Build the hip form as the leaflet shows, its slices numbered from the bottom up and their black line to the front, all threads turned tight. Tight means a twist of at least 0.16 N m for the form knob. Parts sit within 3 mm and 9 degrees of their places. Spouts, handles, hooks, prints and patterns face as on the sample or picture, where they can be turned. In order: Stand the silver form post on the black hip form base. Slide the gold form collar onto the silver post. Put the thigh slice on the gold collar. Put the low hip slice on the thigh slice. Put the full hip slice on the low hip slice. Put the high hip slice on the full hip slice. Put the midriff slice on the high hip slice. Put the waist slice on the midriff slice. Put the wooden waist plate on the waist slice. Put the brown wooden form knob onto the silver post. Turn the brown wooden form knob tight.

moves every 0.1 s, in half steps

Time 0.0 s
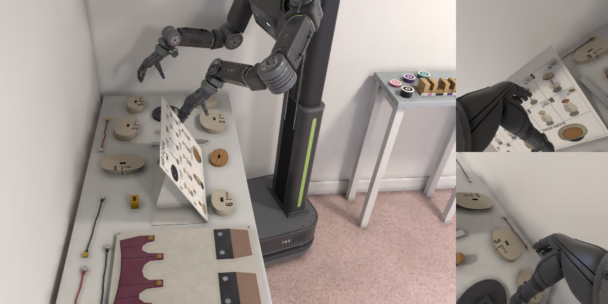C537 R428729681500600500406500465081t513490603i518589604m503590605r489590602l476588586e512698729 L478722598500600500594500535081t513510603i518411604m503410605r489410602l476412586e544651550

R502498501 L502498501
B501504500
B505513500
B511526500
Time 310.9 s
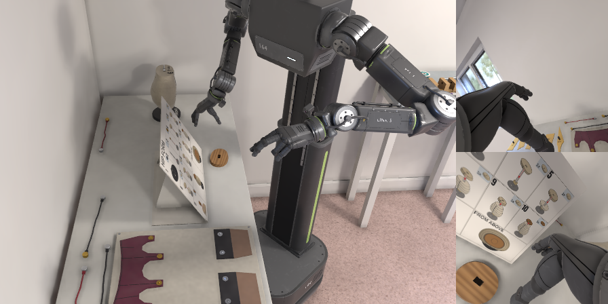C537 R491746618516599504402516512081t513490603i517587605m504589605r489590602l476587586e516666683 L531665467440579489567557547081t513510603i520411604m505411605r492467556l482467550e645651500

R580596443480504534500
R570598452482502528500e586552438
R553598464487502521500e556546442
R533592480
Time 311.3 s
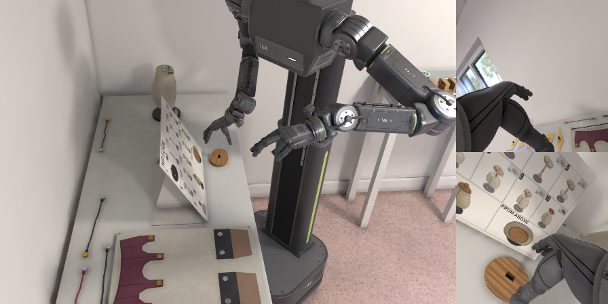C537 R501762610500600495401501512081t513490603i517587605m504589605r489590602l476587586e531675673 L531665467440579489567557547081t513510603i520411604m505411605r492467556l482467550e645651500

R515580492495500505500
R504564499
R500542502
hold
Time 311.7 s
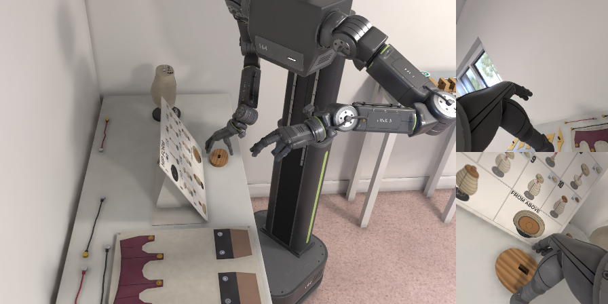C537 R502772609499600493401500512081t513490603i517587605m504589605r489590602l476587586e533680667 L531665467440579489567557547081t513510603i520411604m505411605r492467556l482467550e645651500

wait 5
R498500502
hold
hold
R498500502
hold
hold
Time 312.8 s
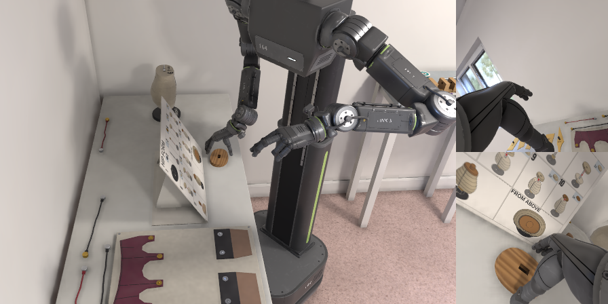C537 R502772609499600493401500512081t513490603i517587605m504589605r489590602l476587586e533680667 L531665467440579489567557547081t513510603i520411604m505411605r492467556l482467550e645651500

hold
Rt500501501i501500500m500499500r500498500l500499500
R500502500t500499500i500502499m500501500r500500499l500501500
R500506500r500501500
R500510502i500503499
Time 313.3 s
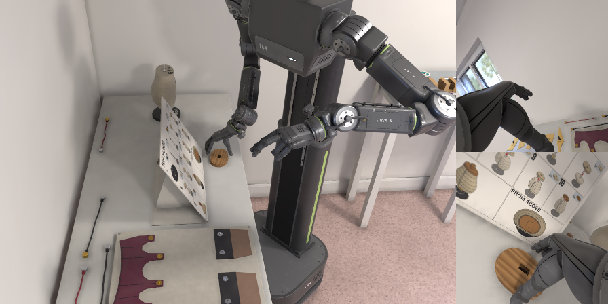C537 R502773609499600493401500512081t513490603i518586605m504589605r489590602l476588586e533680667 L531665467440579489567557547081t513510603i520411604m505411605r492467556l482467550e645651500

R500512502
R500514502
R500514502
R500514502
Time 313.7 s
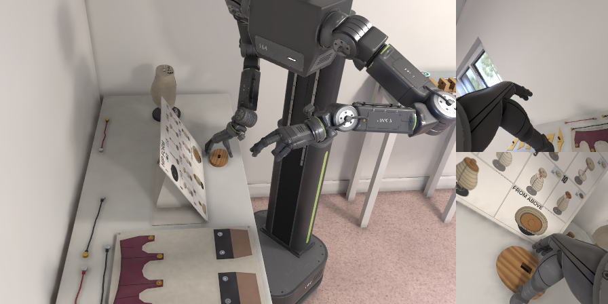C537 R502775609499600493401500512081t512489603i518589604m504589605r489591602l476588586e533681666 L531665467440579489567557547081t513510603i520411604m505411605r492467556l482467550e645651500

R500512502
R498512500
R498512500
R500510500
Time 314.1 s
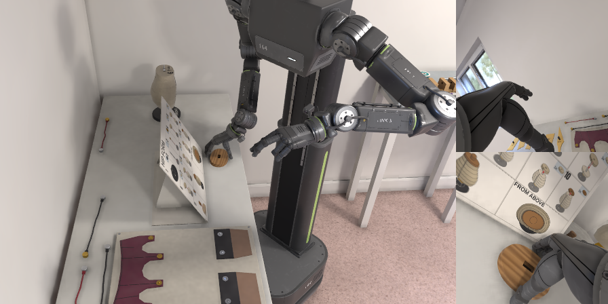C537 R502777609499600493401500512081t512489603i518589604m504589605r489591602l476588586e532682664 L531665467440579489567557547081t513510603i520411604m505411605r492467556l482467550e645651500

hold
R500500502
hold
hold
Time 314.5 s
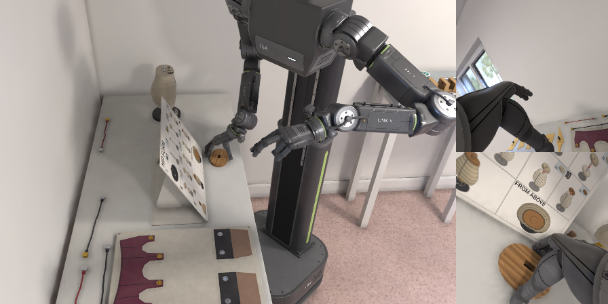C537 R502777609499600493401500512081t512489603i518589604m504590605r489591602l476588586e533682664 L531665467440579489567557547081t513510603i520411604m505411605r492467556l482467550e645651500

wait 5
Rm499500500
hold
Ri500499500m499499500r500499500l500501499
Rt500504501i500495501m500495500r500495500l500498501
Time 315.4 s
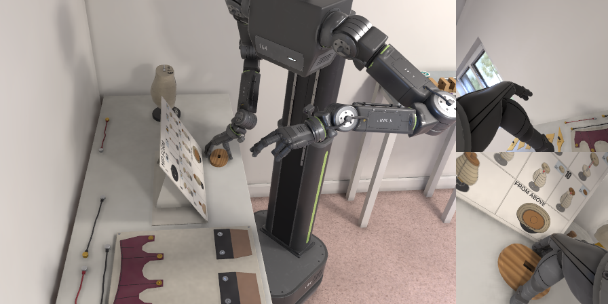C537 R502777609499600493401500512081t513489603i518587605m503590605r489590602l476588585e532682664 L531665467440579489567557547081t513510603i520411604m505411605r492467556l482467550e645651500

Ri500495501r500495500
Ri500497500m500495500l500499501
Rt500505500i500500499m500495500r500496500
Rt500506500m500495500r500496500l500499501
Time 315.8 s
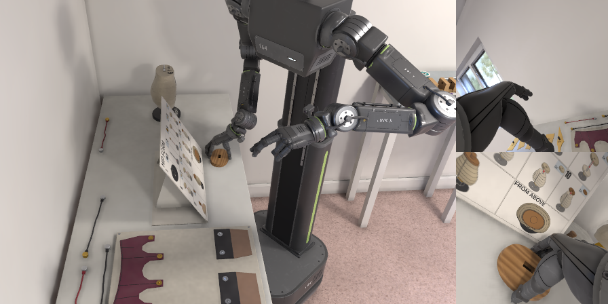C537 R502777609499600493401500512074t513495604i517579607m503584605r489584602l476587586e532682664 L531665467440579489567557547081t513510603i520411604m505411605r492467556l482467550e645651500

Rt500506500i500503498m500494500r500496500l500498501
Rt500500501i500508498m500494500r500496500l500497502
Rm500495500r500496500l500497502
Rm500494500r500496500l501500500
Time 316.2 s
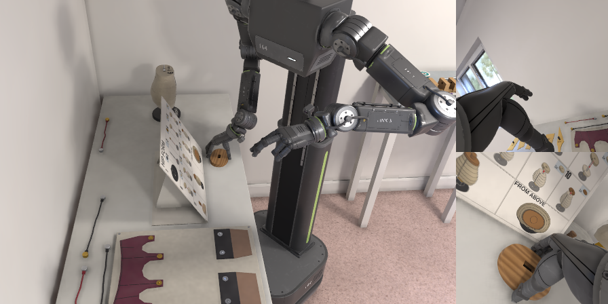C537 R502777609499600493401500512075t513495605i517586605m503579605r489579602l476584588e532682664 L531665467440579489567557547081t513510603i520411604m505411605r492467556l482467550e645651500

Rt500507500i501500500m500499500r500499500l500497501
Rt500515501i500494501m500498500l500496502
Rt500521500i500491502m500496500
Rt500518501m500493501
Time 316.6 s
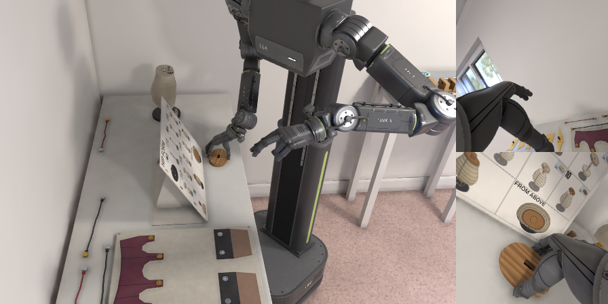C537 R502777609499600493401500512068t513501605i518582606m503581605r489579602l477580590e533682664 L531665467440579489567557547081t513510603i520411604m505411605r492467556l482467550e645651500

Rt499516500i500494501m501489500r500496500l500498501
hold
hold
Rr501496500
hold
hold
hold
hold
hold
hold
hold
hold
hold
hold
hold
hold
hold
Rt498517500r500496500
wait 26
R500476500
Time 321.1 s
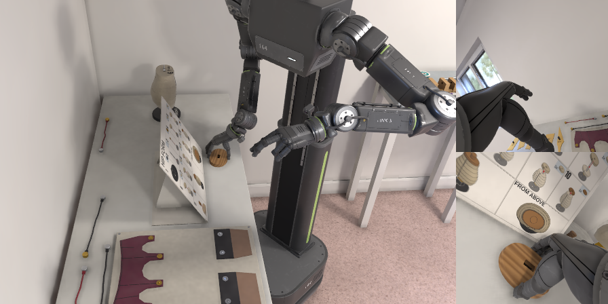C537 R502777609499600493401500512068t513500605i518581606m503580605r490578602l477579590e533682664 L531665467440579489567557547081t513510603i520411604m505411605r492467556l482467550e645651500

R500452502
R498428504
R495418509
R477408525498500498500e483452558
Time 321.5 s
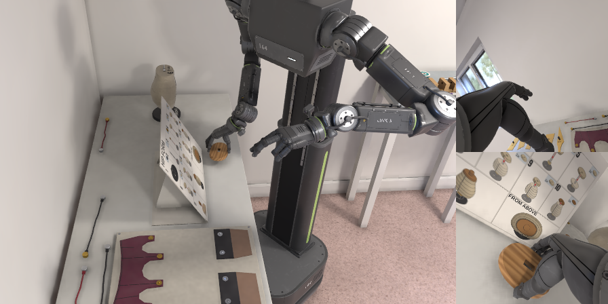C537 R502767610499600493401500512068t513500605i518581606m503580605r490578602l477579590e533678669 L531665467440579489567557547081t513510603i520411604m505411605r492467556l482467550e645651500

R460404543497502494500e463438574
R442402561493502491500e441422583
R433404572493502491500e429406586
R428402578493500491500
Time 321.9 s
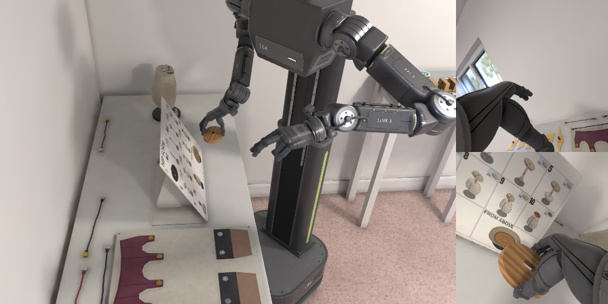C537 R494752618503599491401505513068t513500605i518581606m503580605r490578602l477579590e526666682 L531665467440579489567557547081t513510603i520411604m505411605r492467556l482467550e645651500

R430406576493500491500
R442420561495500491500e391388553
R456438543495500493500e318392520
R466452534497500494500e265394477
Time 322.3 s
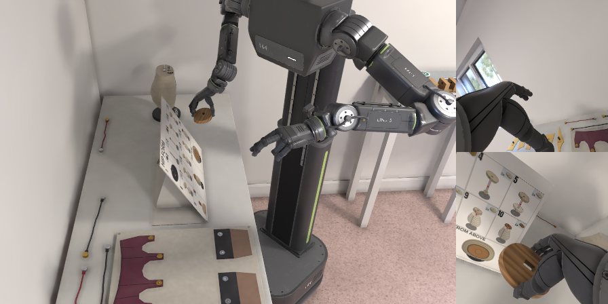C537 R484738629509599487401510513068t513500605i518581606m503580605r490578602l477579590e507647692 L531665467440579489567557547081t513510603i520411604m505411605r492467556l482467550e645651500

R468458532e254398435
R465460536499502496500e278400404
R465458536499502496500e315406386
R467458536499500496500e350412380
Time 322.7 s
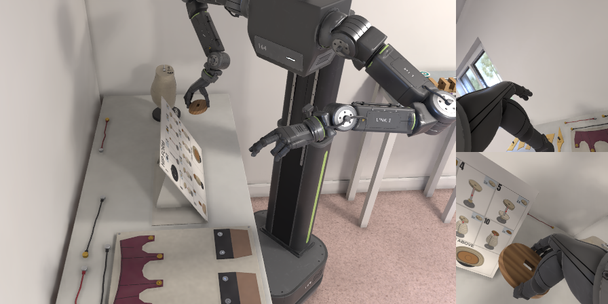C537 R479731634511598485402513513068t513500605i518581606m503580605r490578602l477579590e469631680 L530665467440579489567557547081t513510603i520411604m505411605r492467556l482467550e645651500

R469456534499500496500e396418398 Le500500500
R467456536499500496500e445418439 Le500500500
R465456538499502496500e488416480
R467456540499502496500e518412514
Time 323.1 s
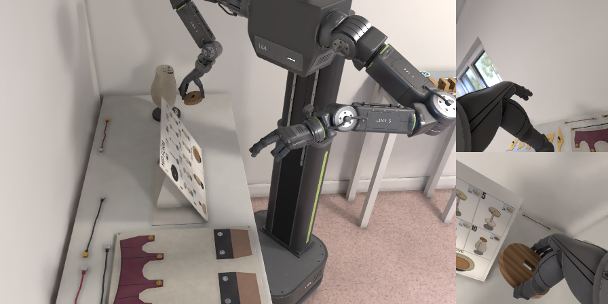C537 R474724639514598483402517513068t513500605i518581606m503580605r490578602l477579590e456617667 L530665467440579489567557547081t513510603i520411604m505411605r492467556l482467550e645651500

R469456540499502496500e533414526
R471456539499500496500e542414532
R465448542497500496500e555408531
R453434555495502493500e578390536
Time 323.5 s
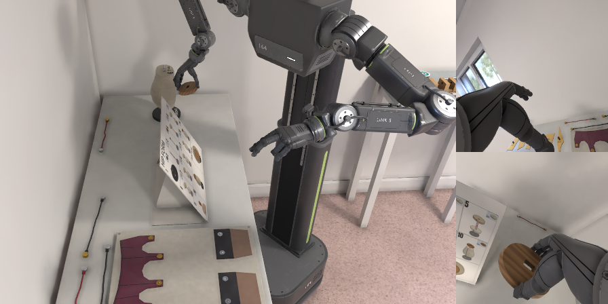C537 R468716646517597482403519513068t513500605i518581606m503580605r490578602l477579590e462602672 L530665467440579489567557547081t513510603i520411604m505411605r492467556l482467550e645651500

R441420569495500493500e602382539
R433416582497498494500e620394541
R430426594498492500500e629428550
R431444604501486506500t499517500i500497501r500495501e629474561
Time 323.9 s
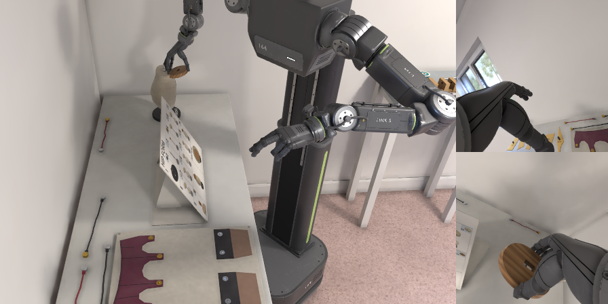C537 R457704658520596480403523511068t513500605i518581606m503580605r490578602l477578590e480585678 L530665467440579489567557547081t513510603i520411604m505411605r492467556l482467550e645651500

R432468610504478515500e626520572
R438494611509472521500e617562577
R444514606511468526500r500497500
R452526595513468528500
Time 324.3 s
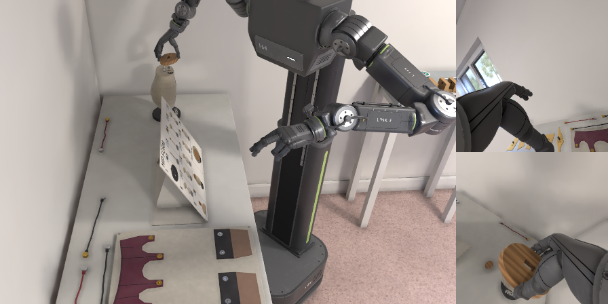C537 R446701677513598486401513497068t513500605i518581607m503580605r489578603l477579590e501591691 L530665467440579489567557547081t513510603i520411604m505411605r492467556l482467550e645651500

R460532580511472526500
R471538557510478519500
R482536534506486513500
R490524515
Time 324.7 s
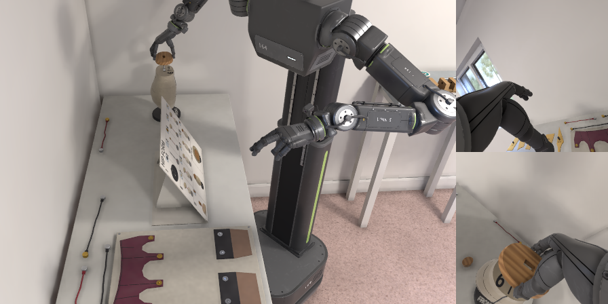C537 R440707688503600492401501484068t513500605i518581607m503580605r489578602l477579590e512609697 L531664467440579489567557547081t513510603i520411604m505411605r492467556l482467550e645651500

hold
hold
hold
hold
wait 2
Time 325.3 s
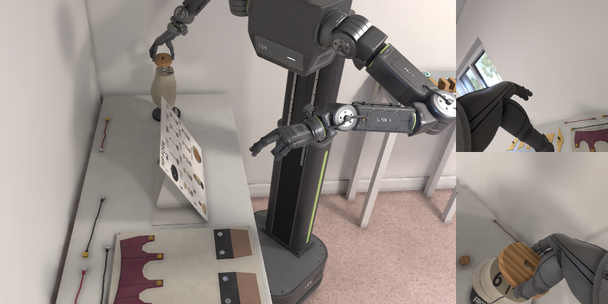C537 R440708689502600493402500483068t513500605i518581607m503580605r489578602l477579590e512611698 L530665467440579489567557547081t513510603i520411604m505411605r492467556l482467550e645651500

R502498498
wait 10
R500500500
R502506500500498502500
R502510502498498502500
R502512502498498504500
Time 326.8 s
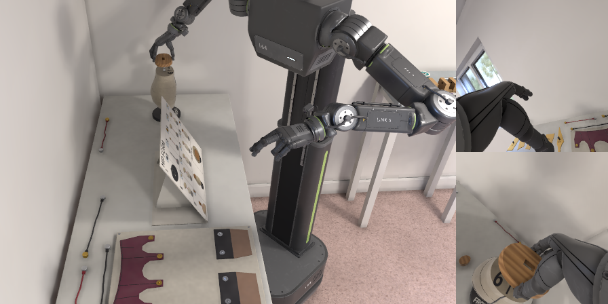C537 R440709689501600493402500482068t513500605i518581607m503580605r489578602l477579590e513612698 L530665467440579489567557547081t513510603i520411604m505411605r492467556l482467550e645651500

R502512502
R502512500498498502500
R502514500
R500514500
